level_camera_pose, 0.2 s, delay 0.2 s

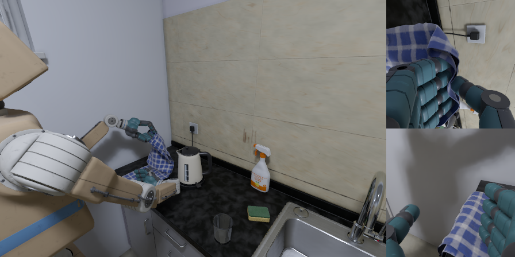R -369 660 903, -93 17 33, 33 -1 94, 110, tips 0 -69 181, 43 67 184, 14 67 184, -14 67 184, -43 67 184. L -278 432 1132, 77 48 43, 42 -88 23, 0, tips 0 13 181, 43 -9 184, 14 -9 184, -14 -9 184, -43 -9 184. Camera 1515, -1 34 94, 100 3 0
R408665476407517533533499594110t500500500i500500500m500500500r500500500l500500500 L430608533577548543542412523000t500500500i500500500m500500500r500500500l500500500

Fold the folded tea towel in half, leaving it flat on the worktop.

R406666471405517525526501597110t500499500i500499500m500499500r500499500l500498500 L428610531578547542541412523000t500471485i500513494m500513494r500513494l500512494
